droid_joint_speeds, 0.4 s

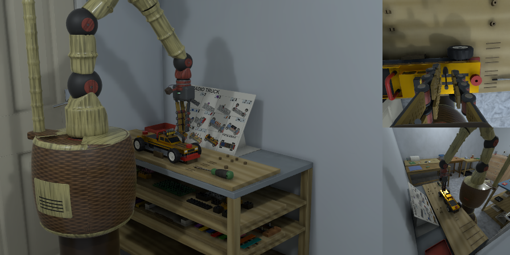R joints 28 1 38 107 -3 34 -6, 417 -212 155, -3 -2 -100, -34 -94 3, 19. Torso joints 251. Camera -1469 -1260 697, 85 46 -25, 47 -88 -1

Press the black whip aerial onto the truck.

[0.00, -0.20, -0.19, 0.02, 0.02, 0.37, -0.02, 0.56, 0.000]
